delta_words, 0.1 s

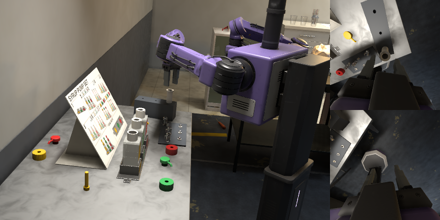R 359 442 1799, 0 100 0, 66 0 75, 52. L 69 519 1781, 0 100 0, 65 0 76, 54. Base. Camera 705, 3 35 94, 100 -8 0

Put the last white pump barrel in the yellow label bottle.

R right 0 L down 29 away 1 B500500500
